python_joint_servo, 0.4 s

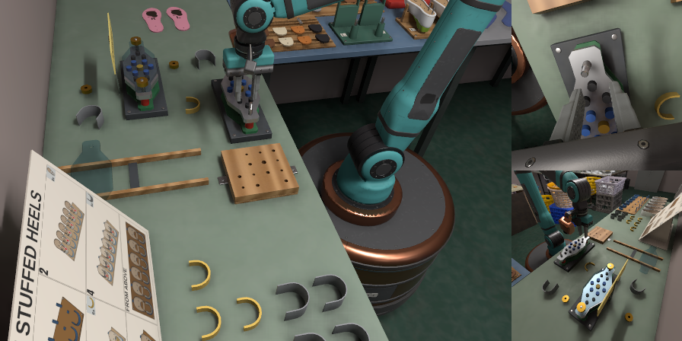R joints 37 -17 125 0 72 83, 384 -245 870, 0 0 -100, 86 -51 0, 30. Camera 1024 349 1512, -53 -44 -72, -70 72 7
arm.servo_j([0.649, -0.297, 2.185, 0.001, 1.253, 1.454])
arm.gripper.move(0.030)

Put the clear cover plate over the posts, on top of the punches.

arm.servo_j([0.565, -0.139, 2.019, 0.001, 1.263, 1.537])
